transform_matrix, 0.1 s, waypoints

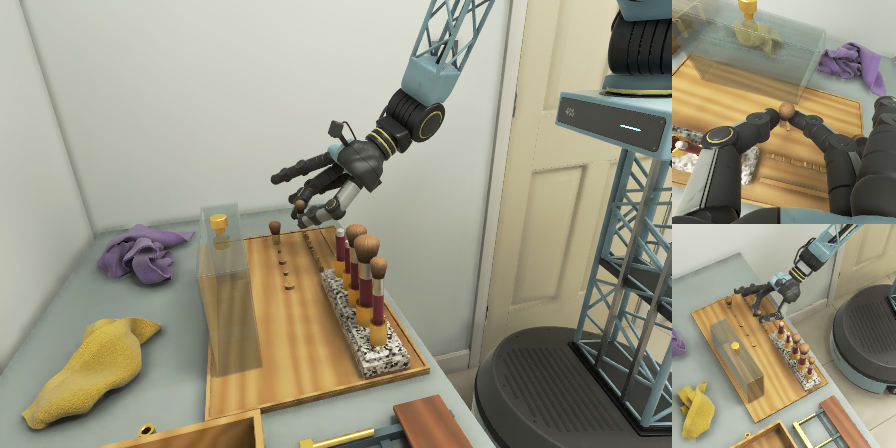R 771 197 145, 76 29 -58, 44 -89 12, 9, tips 0 -17 176, 30 114 166, 0 15 178, -30 111 167. Base. Camera 697 876 417, 2 -92 -40, -100 -1 -4
matrix: 0.478 0.435 0.763 0.771 0.344 -0.892 0.293 0.197 0.808 0.122 -0.576 0.145; gripper: 0.009; thumb: 0.000 -0.017 0.176; index: 0.030 0.114 0.166; middle: 0.000 0.015 0.178; ring: -0.030 0.111 0.167
base: 0.000 0.000 0.000

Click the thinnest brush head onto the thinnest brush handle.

matrix: 0.456 0.496 0.739 0.754 0.373 -0.860 0.347 0.226 0.808 0.117 -0.577 0.157; gripper: 0.000; thumb: 0.000 -0.014 0.175; middle: 0.000 0.009 0.176
